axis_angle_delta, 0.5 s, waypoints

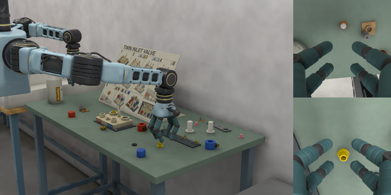R 495 -462 822, -1 0 -100, -100 0 1, 25, tips 19 -21 131, 19 21 131, -19 20 131, -19 -21 131. L 403 198 906, 0 0 -100, 0 -100 0, 26, tips 19 21 131, 19 -21 131, -19 -21 131, -19 21 131. Base. Camera -256 -1619 1354, 49 83 -27, 86 -51 -1

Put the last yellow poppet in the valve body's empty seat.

right position: -0.2 0.4 -2.9; rotation: -0.49 -0.87 0.09 0.1; thumb: 0.0 0.0 0.0; index: 0.0 0.0 0.0; middle: 0.0 0.0 0.0; ring: 0.0 0.0 0.0
left gripper: 2.6; thumb: 0.0 0.0 0.0; index: 0.0 0.0 0.0; middle: 0.0 0.0 0.0; ring: 0.0 0.0 0.0
